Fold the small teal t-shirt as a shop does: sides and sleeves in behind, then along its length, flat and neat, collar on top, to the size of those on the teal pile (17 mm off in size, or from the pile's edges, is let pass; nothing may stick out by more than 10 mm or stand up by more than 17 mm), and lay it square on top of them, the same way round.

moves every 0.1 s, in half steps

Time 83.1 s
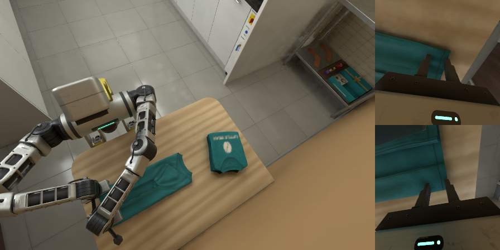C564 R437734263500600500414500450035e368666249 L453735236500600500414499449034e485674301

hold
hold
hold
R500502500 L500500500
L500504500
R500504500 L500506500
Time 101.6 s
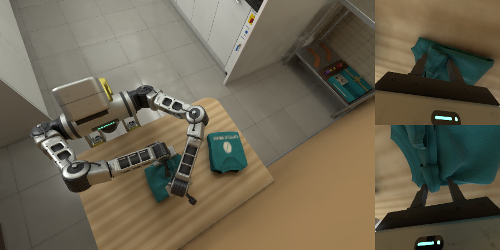C564 R509729304514599508415516450050e435663272 L525729276507598519415516450050e537666335

hold
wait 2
R500502496 L498502502
R500504492 L494506504
R500506494500500498500 L496508502502500498500
R502506500502498496500 L502506502
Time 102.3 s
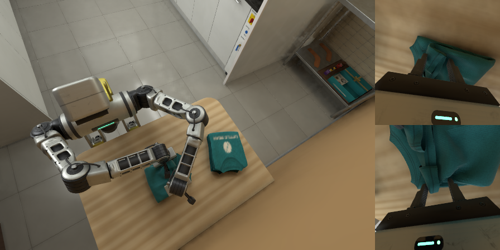C564 R508730303514599508415516450050e435664272 L524730277508598519415516450050e537666335

R508506504502500496500 L508504504502500496500
R514504508502500496500 L514502510502500496500
R518500511504500494500 L518500511504500494500
R520498513506500492500 L520498511504500494500
R520498513506500492500 L520498511504500492500
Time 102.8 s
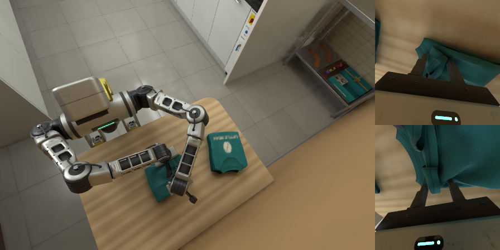C564 R512731305519598511416522451050e436666272 L528731279512597521416522450050e538666336

R520498513504500492496 L520498513506500492496e496490502
R518498511504500492500 L518498511506500492500
R518498509504500492495 L516498510504500492496
R518498509506500492500 L516498510504500492500
R518500511506500492496 L518498509506500492496
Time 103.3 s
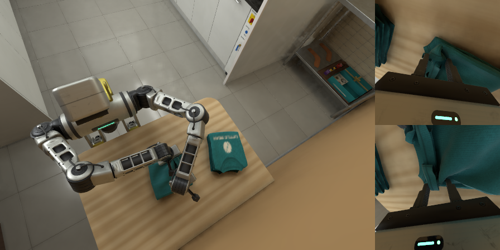C564 R517730308526596514418530451041e437668272 L532730282519595525418530451042e537664337

R516500510504500492500 L518500509506500492500
R516500510504500492496 L516500512506500492495
R516500510506500492500 L516500512504500492500
R518500511506500492496 L516502510504500492497
R518502511504500492500 L518502509506500494500
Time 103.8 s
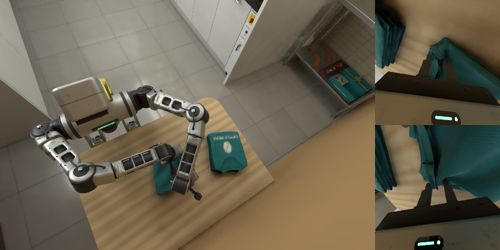C564 R522730311533592519420538453029e438670272 L537730285526592529420538453030e537663337

R518502511504500492500 L518502509506500494500
R518500511504500494500 L518502511504500494500
R520500511504500496500 L518500513502500494500
R520500511502500496500 L520500513502500496500
R520500513502500496500 L522500511502500496500
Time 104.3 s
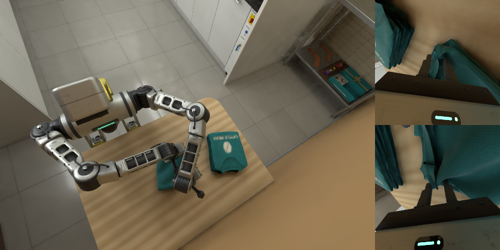C564 R528730314538590522423544455029e440672274 L543730288532589533423544455030e538663339

R520500511502500496500 L520500511502500496500
R516500510502500496500e508500512 L516500510502500496500
R510500506 L510500506
hold
R500500500
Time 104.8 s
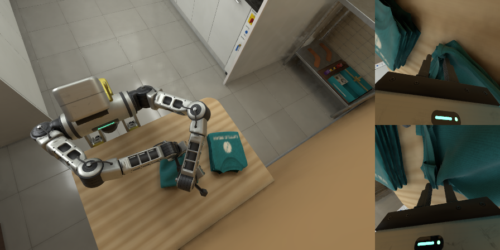C564 R531730316541588523424547455029e442673277 L547730290534588534424547455030e539664340

hold
hold
R500496498500500500511 L500494500500500500510
R500488498500500500516 L500488498500500500515
R494480496 L494480494
R488472494 L490474490
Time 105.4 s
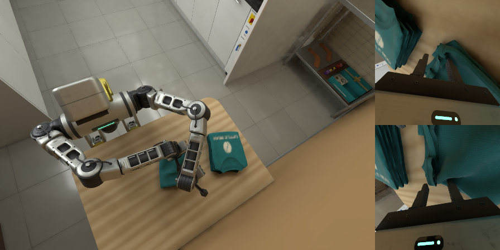C564 R531728316541588523424547455045e442671276 L546728290534588534424547455045e539663340

R484466490 L486466486
R482464491500500500504 L486464486500500500505
R480474495500500502500 L492474492498502502500
R480486501498500504505 L498484498496506506504
R476488503498502506500 L500488502496508508500
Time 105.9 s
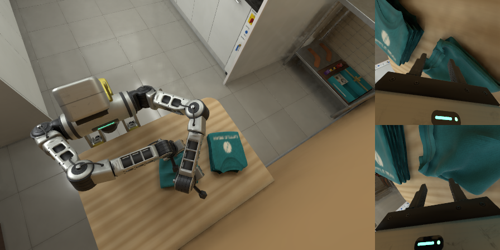C564 R526720314540589523423546455054e437666274 L544720287533589532422545456054e537660340

R470486503498502508504 L500486504494510508504
R468482501498502508500 L500484502494510508500
R466482501496504508504 L500482502492510508505
R462482501496504508500 L498482502492510510500
R460480501498504508505 L498480504492510512504
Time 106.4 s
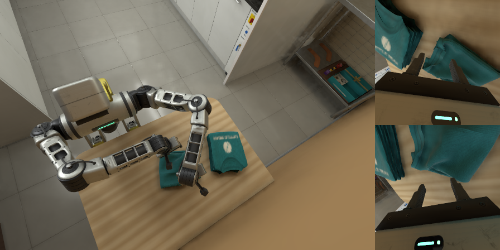C564 R516716315534592519419539456062e433660272 L543716288528593523415535461063e539659346

R460480501498502508500 L500480504492512510500e507490524
R462480501496502508504 L500480504492512510505
R462482503496502510500 L498480502492512510500
R464482503496504510504 L500482502494510510504
R466482501496504508500 L500484502494510510500
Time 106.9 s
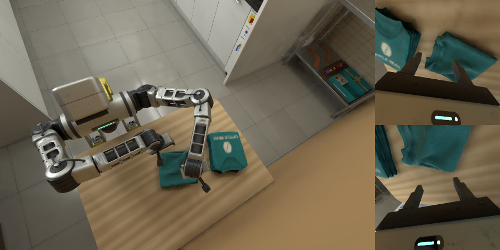C564 R506710315527595515415531458075e428654271 L543710289520597514408524469076e541657352

R468484501498502506505 L500484504494508508504
R474488501498502506500 L498486502494508506500
R480490501 L500488502496506506500
R488494502 L500494502498504504500
R496498500500500502500 L500498500
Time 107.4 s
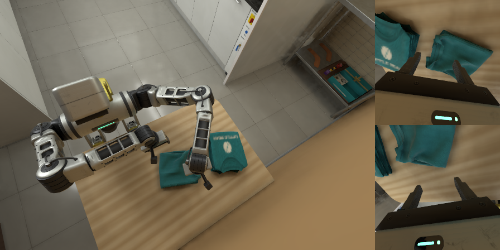C564 R499707316523596513413527459080e425651271 L543707289515598509405517474080e543658356

hold
hold
R502504498500502498494 L500504500500492500497
R504508494500504498487 L498508500498484500500
R506512490500504498500 L496512502498480500496
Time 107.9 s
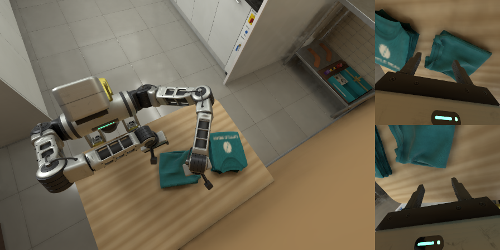C564 R500708315523596513412527460067e425651271 L543708289514599509406517469077e543658356

R508514486502504496494e494500494 L494512504498478502493
R509514482502506494500e492502492 L494514504496476502500
R511514478500506494494e494506490 L492514504496474500496
R513516474500506496500e496510490 L490516506496470500500
R515518472502506494494 L490516506496468502497
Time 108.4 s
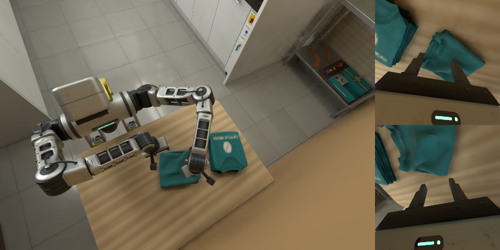C564 R502712310528595513412531465055e424653269 L541712291511599509417514446066e544659357

R515518472502508494500 L492516506496468502500
R515518472502508494494 L490518506496468502497
R515520470500508494500 L488518506496466502500
R517520467500508494494 L490518506496466502496
R517520469502508494500 L490518506496466500500e502498508
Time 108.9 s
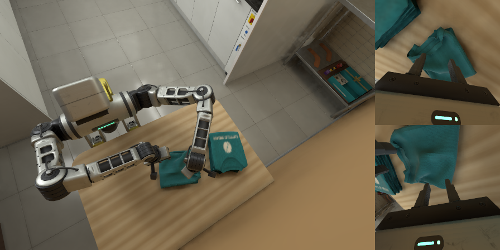C564 R507717301535593511411536472037e423656265 L538716292507599508438510422056e545661359

R515520470502508494494 L490520506496464500497e500496508
R513520472502508492500 L490518504496464502500
R513520474500508492493 L492518504496466502496
R513518478500508494500 L492518504496466502500
R511518482502508494494 L494518504496466502497
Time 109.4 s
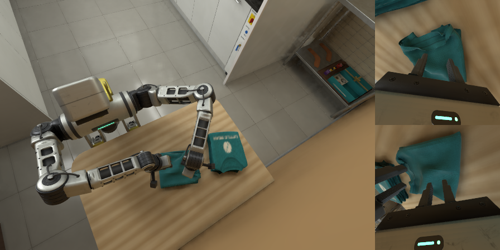C564 R511723294541591509412542479024e422660263 L536722294503600506467506406049e546661361

R508518486502506494500 L496516502496468500500
R506516488502506494494 L496516502496470500496
R504516494502506494500 L498516502496472502500
R502516498500506496496 L500514500496472502497
R502514500500506496500 L500512498496474500500
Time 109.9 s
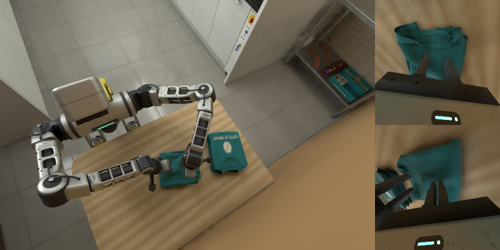C564 R512727291546588508413547485006e421661261 L535726294500600502496502400039e547663363

R502512500500506496494 L498512498496478500496
R500512500500504496500 L498512500498480500500
R500510500502504496500 L500510500498482500500
hold
L500502500500498502500
